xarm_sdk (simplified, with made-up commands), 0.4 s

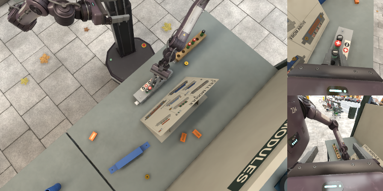R 305 -104 1369, 3 95 -32, 99 3 16, 110. L 518 -35 894, 39 -62 -68, -85 -53 -1, 19. Base. Camera 808 -242 1976, -23 11 -97, 43 90 0
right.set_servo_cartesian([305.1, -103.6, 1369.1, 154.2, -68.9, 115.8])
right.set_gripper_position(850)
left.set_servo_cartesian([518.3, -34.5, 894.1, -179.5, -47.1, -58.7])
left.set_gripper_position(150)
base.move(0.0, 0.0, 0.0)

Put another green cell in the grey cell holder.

right.set_servo_cartesian([305.8, -103.6, 1369.0, 154.3, -68.8, 115.6])
left.set_servo_cartesian([518.0, -33.9, 892.5, -180.0, -46.6, -58.3])
left.set_gripper_position(256)
base.move(0.0, -0.2, 0.0)
